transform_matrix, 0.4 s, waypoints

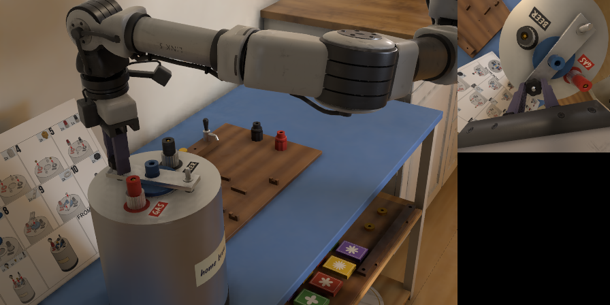R 717 336 293, 1 0 -100, -80 60 -1, 30. Base. Camera 215 1001 776, 36 -78 -51, -92 -39 -5
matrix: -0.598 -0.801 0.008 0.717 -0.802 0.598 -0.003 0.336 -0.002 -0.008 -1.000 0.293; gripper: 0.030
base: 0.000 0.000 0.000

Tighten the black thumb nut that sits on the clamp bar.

matrix: -1.000 -0.013 0.009 0.717 -0.013 1.000 0.003 0.336 -0.009 0.003 -1.000 0.294; gripper: 0.001
